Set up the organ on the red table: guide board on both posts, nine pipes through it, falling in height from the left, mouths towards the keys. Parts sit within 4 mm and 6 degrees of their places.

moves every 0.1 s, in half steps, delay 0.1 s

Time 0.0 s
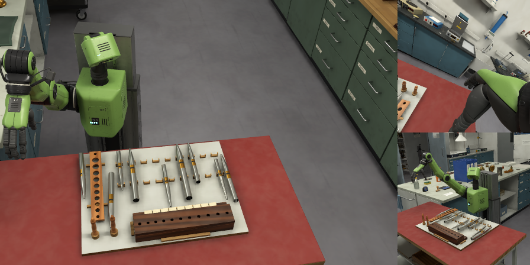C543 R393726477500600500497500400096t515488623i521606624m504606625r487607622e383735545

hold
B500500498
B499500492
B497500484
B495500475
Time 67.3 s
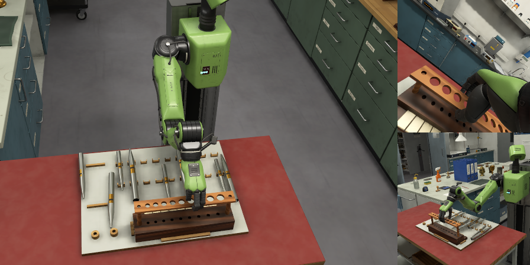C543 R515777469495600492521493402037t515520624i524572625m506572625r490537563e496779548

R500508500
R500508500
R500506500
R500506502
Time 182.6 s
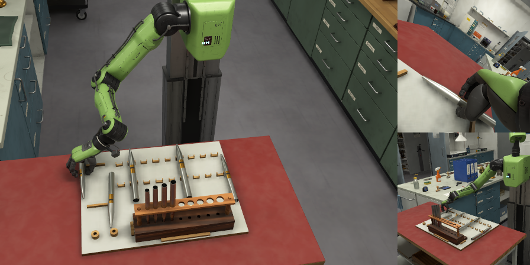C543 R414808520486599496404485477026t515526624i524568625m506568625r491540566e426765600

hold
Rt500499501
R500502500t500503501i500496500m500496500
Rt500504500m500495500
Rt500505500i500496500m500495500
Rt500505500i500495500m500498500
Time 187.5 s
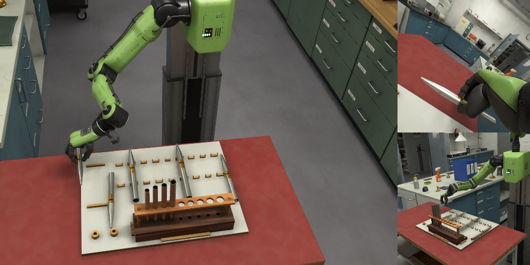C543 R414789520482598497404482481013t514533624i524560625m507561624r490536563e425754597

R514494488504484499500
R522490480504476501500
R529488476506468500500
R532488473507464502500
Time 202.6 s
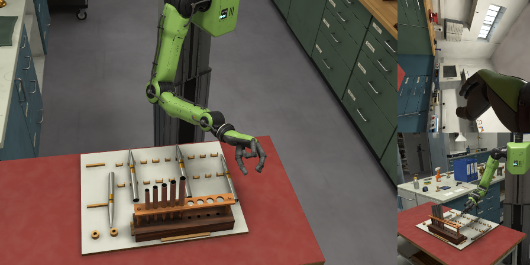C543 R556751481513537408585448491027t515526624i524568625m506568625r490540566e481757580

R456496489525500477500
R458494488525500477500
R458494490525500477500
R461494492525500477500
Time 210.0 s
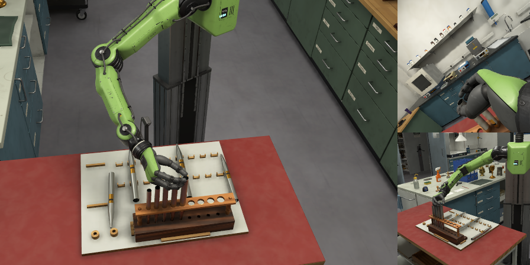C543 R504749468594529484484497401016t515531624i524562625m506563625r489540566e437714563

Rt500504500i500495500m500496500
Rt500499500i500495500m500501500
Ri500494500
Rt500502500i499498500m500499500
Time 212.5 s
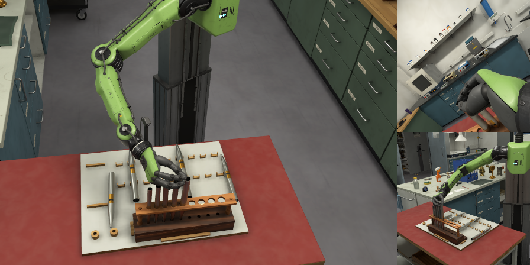C543 R504749468594529484484498401001t515539623i523551624m506559625r488539563e437715563

R495520495503502489500
R494522493502500485500r501499500
R492522494504500484500
R492524494504500484500r501498499
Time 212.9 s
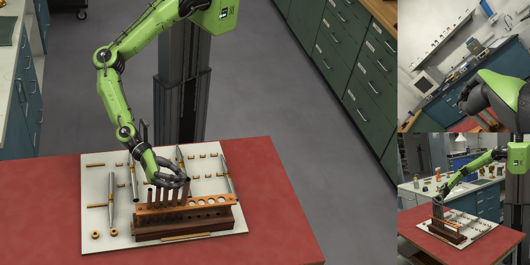C543 R504749468595525484484497401000t515540623i523551624m506558625r488539563e438718564

R493524496505500486500r501499500
R493526496506500484500
R493526496507500486500r501500502
Rr501500502
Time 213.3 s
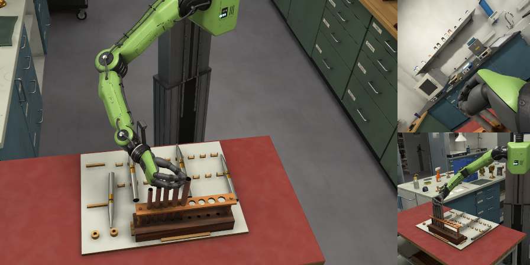C543 R504748468597517485485497401000t515541623i523551624m506556624r488537563e440720564

Rr501500502
Rr501500502
hold
R492526494r501499501
R497518495505500497500r501498499
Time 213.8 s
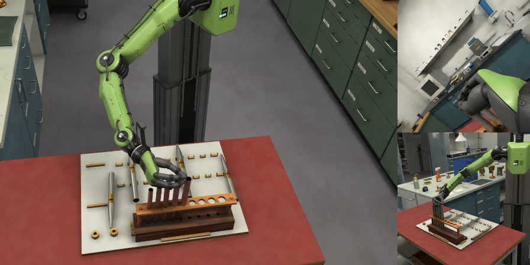C543 R504748468598516485486497401000t516541623i523551624m506556624r487537566e441721564

hold
hold
Rr501500499
Rr501501499
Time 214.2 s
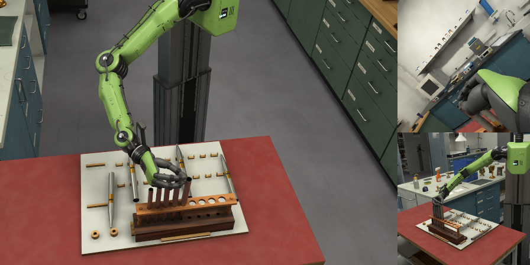C543 R504748468598516486486497401000t516541623i523551624m506556624r487535565e440721564

Rr501501500
Rr501502501
hold
hold
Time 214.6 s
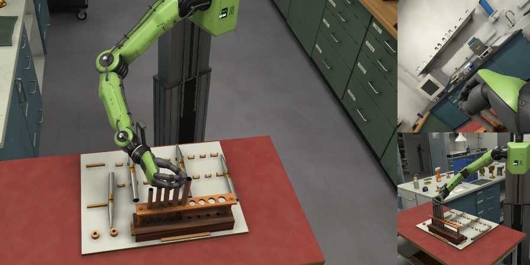C543 R504748468598516486486497401000t516541623i523551624m506556624r487537565e440721564

R495518497r501499500
hold
R495516495r501498499
R495508495e503502503
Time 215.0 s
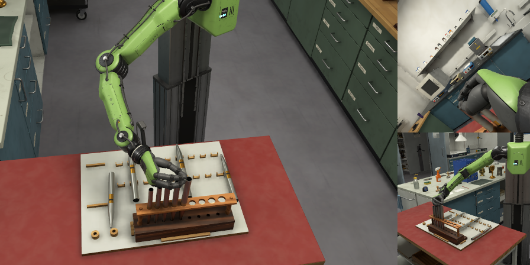C543 R504748468598516486486497401000t516541623i523551624m506556624r487536566e440721564

R495492497e503486503
R497476497e503470503
R498464500r501501500e502464501
R501466504500500498500r501499501e502468501
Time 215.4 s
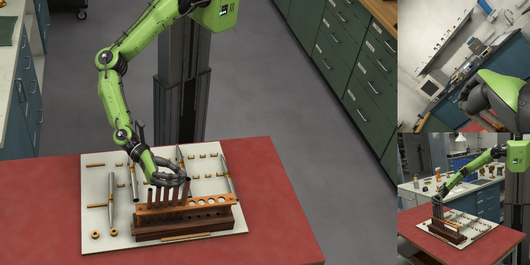C543 R504745467598515486486499401000t516541623i523551624m506556624r488535565e440717564

R501480504r501499501
hold
Rr501499501
hold
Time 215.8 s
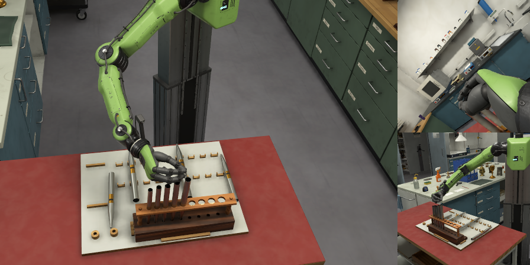C543 R504741467598514486486499401000t516541623i523551624m506556624r490534566e441713564

hold
Rr501499501
hold
hold
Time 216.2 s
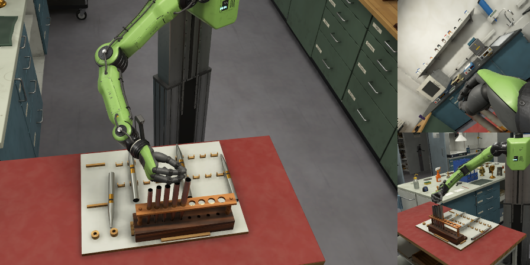C543 R504741467598514486486499401000t516541623i523551624m506556624r491533567e441713564

hold
hold
R492492502500498508500t499493502i501508501m500504501r499507499
R486484502501496518500t499485502i501514501m500512501r499507498
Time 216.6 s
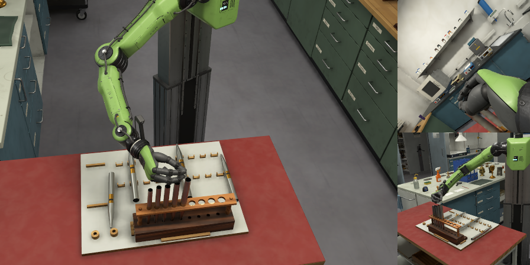C543 R503741467598515486486499401000t515541623i523552624m506556624r491533567e441713564

R479478499500494525500i500515501
R479476499499494529500r500502500
R483476496500494531500
R486476495500494533500
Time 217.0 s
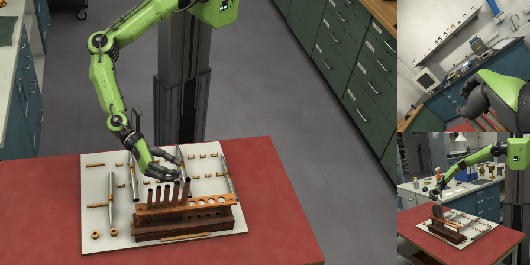C543 R499737467594533490491497401026t514526625i523567625m506568625r490540566e435701561

R490480494500492531500
R495482495501492529500
R497486495500494525500
R499486494500496523500
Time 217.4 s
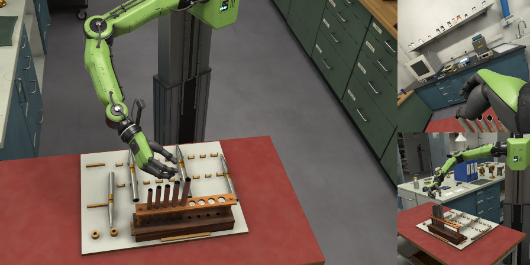C543 R497735466586551494496496400027t515526625i523568625m506568625r490540566e434684556

R499492496500498516500
R501494496501498512500
hold
hold
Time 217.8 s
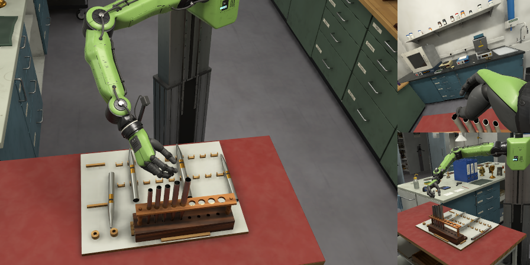C543 R496733465578562497499496400027t515526625i523568625m506568625r490540566e435675553

hold
R500504500
R500518500e500518500
R502532500e500532500
R502542500e500540500
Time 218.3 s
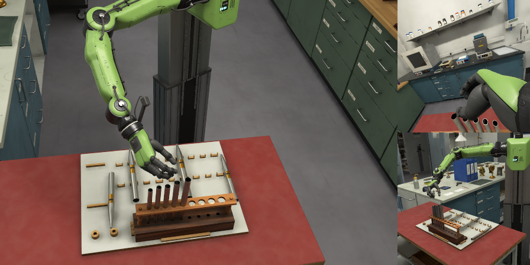C543 R496734465578562497499496400027t515526625i523568625m506568625r490540566e436676553

R502538500e500538500
R500524500e500524500
hold
R500500502499500502500
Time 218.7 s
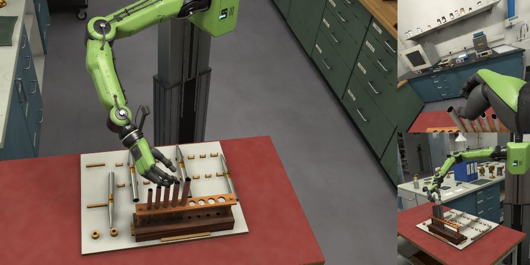C543 R496742465578562497499496400027t515526625i523568625m506568625r490540566e436683553

hold
R500500502500500500500
hold
R504500501501498504500
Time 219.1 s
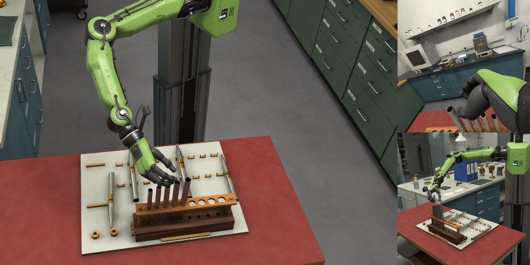C543 R496742465578563496499495400027t515526625i523568625m506568625r490540566e436683553

R513496503502494514500
R524494506502490522500
R535496508501488529500
R539498507501486529500
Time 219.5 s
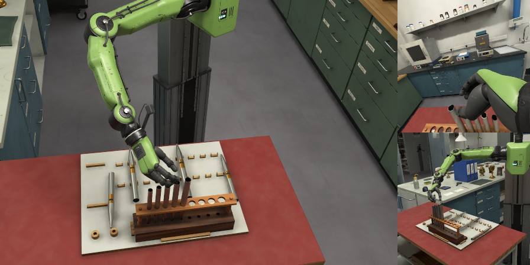C543 R498742466572569500503497400027t515526625i523568625m506568625r490540566e438677550

R536500505503488526500
R530504503502490522500
R521506503500494516500
R513504503499496511500
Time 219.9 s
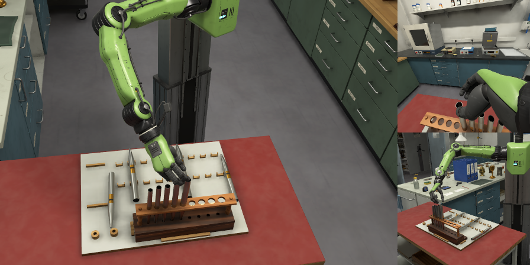C543 R505742467559580506512499401027t515526625i523568625m506568625r490540566e448665543

R504502501
R500500502500498502500
hold
R500500500
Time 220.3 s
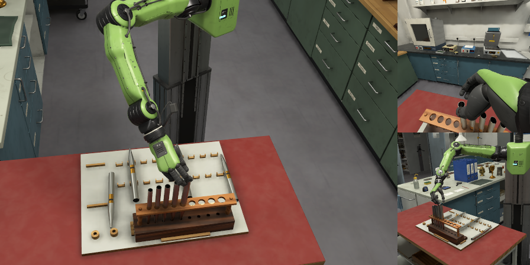C543 R507743467553584508515500401027t515526625i523568625m506568625r490540566e451663542

hold
hold
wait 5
R502504500499500504500
R504508499498500507500
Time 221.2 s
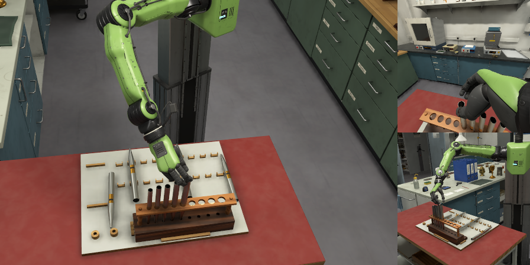C543 R507744467553584508515500401027t515526625i523568625m506568625r490540566e451663542

R508510500498500509500
R508512500499500511500
R506516499499500511500
R502518500499500511500
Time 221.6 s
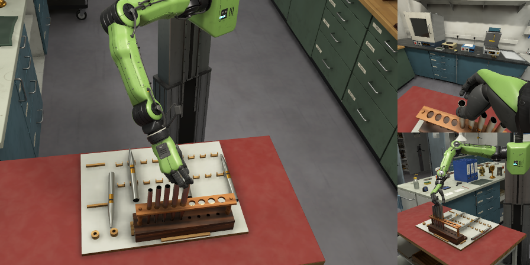C543 R508746467547588507515500401027t515526625i523568625m506568625r490540566e454661540

R502518500499500511500
R502516501498500509500
R502512501498500507500
R500508500499500504500
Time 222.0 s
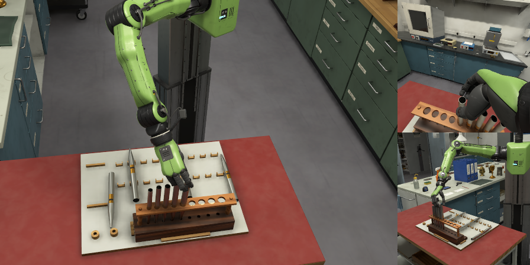C543 R508750467541591506515500401027t515526625i523568625m506568625r490540566e458660538

hold
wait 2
Rt500507500i500496500m500495500
hold
Rt500507500i500495500m500495500
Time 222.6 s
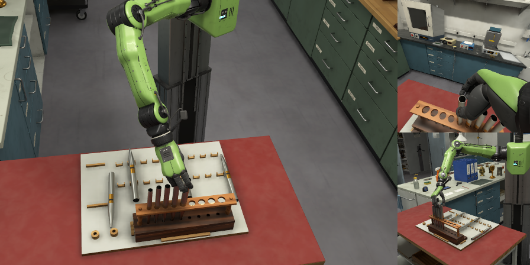C543 R508751467539592506515500401025t515527625i523567625m506567625r490540566e459660537

Rt500506500i500495500m500495500
Rt500505500i500495500m500495500
Rt500503499i500499500m500499500
Rt501508497i500498499m500498498r500500499
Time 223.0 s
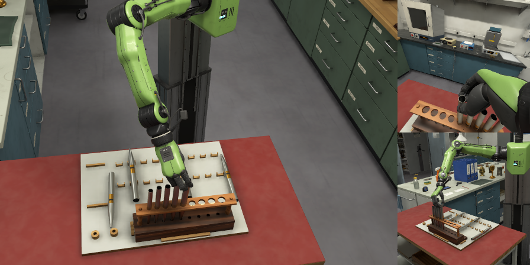C543 R508751467539592506514500401014t515533625i524562626m506561626r490540566e459660537

Rt501511496i499497498m500497497r500500497
Rt501510497m500496498
Ri499494499m500495499r500500497
Rr500500497
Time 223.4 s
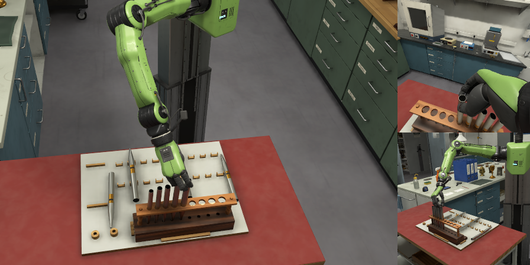C543 R508751467539592506515500401012t515535624i524563625m506562625r490540564e459660537

Rr500500497
hold
Ri499495498r500499499
Rr500499500
hold
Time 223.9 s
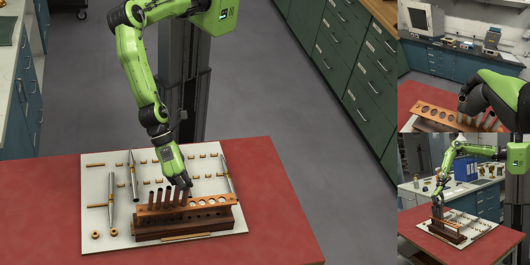C543 R508751467539592506515500401012t515534624i524562626m506561625r490540560e459660538

Ri499496499r500499501
Rm500496498
hold
Rr500499501
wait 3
R500500500499496502500
R500500500499494504500
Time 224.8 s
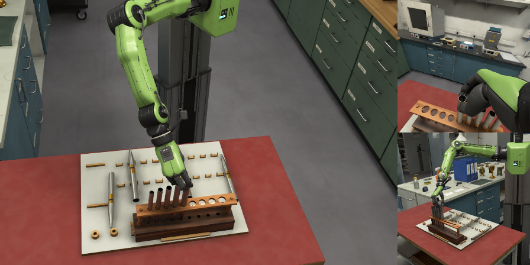C543 R508751467539592506515500401012t515534624i524562626m506561625r490538562e459660538

R500500500500492506500
R500500502500490506500
R500500502499490504500
R500500500499490504500
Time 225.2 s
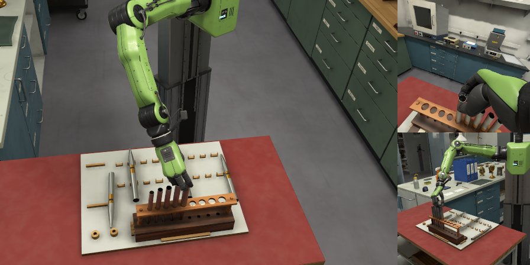C543 R507751467535593507520500402012t515534624i524562626m506561625r490538562e460659537

R498500500500490506500
R498500500498490507500
R500500500498490507500
R500500500497490505500
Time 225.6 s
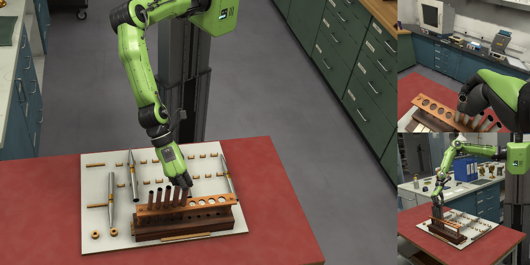C543 R507751467531595509527500404012t515534624i524562626m506561625r490538562e461659537

R500500500499490504500
R500500500499490504500
R500500500497490505500
R500500500498492507500
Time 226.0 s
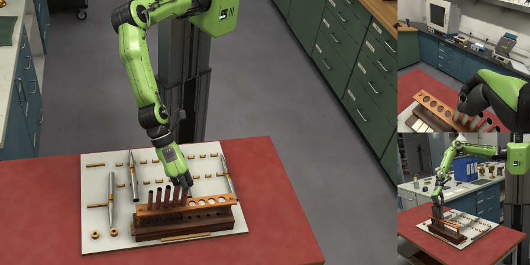C543 R507751467527596510533500406012t515535624i524562626m506561625r490538562e462659536

R500500502498492507500
R499498502498490507500
R499500502497490505500
R498500500497490505500
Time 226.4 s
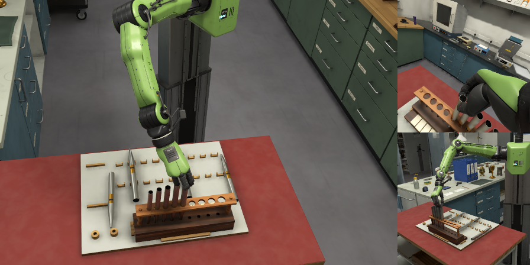C543 R506751467521597510541500409012t515535624i524562626m506561625r490538562e463658536

R500500500497490505500
R500500500497490505500
R500500500497490505500
R500500500497490505500
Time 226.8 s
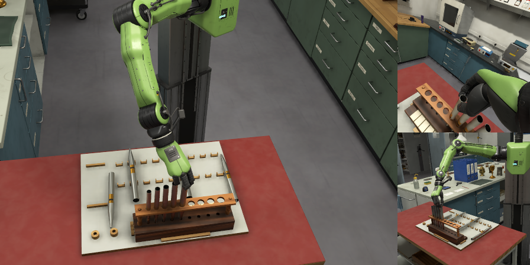C543 R506751467517598509547500412012t515535624i524562626m506561625r490538562e464658536

R500500500497490505500
R498500500497490505500
R498500500497490505500
R500500502497490505500
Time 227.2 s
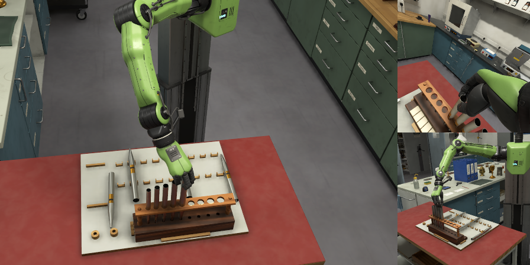C543 R505751467513599508553500415012t515535624i524562626m506561625r490538562e464658535

R500500502497490505500
R500500502497490503500
R498500500497490503500
R498500500497490505500
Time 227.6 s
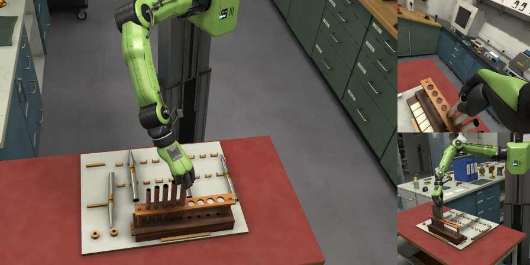C543 R505751467509599506559500420012t515535624i524563626m506561625r490538562e465658535

R498500500497492505500
R500500502497494503500
R500500502499496502500
R500500502499496502500
